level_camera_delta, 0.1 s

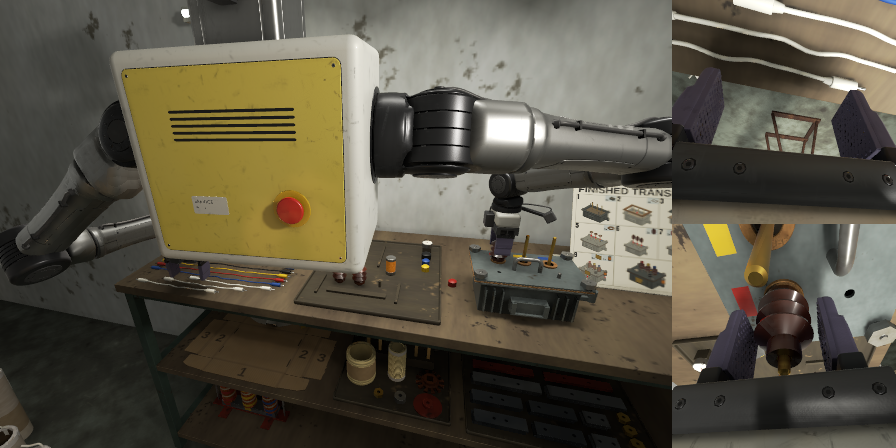R 426 418 814, 0 100 -1, -23 -1 -97, 52. L -463 513 886, 0 100 0, 98 0 -22, 94. Base. Camera 573, -1 38 92, 100 4 0

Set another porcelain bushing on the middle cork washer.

R497483501500501500500 L500500500 B500500500
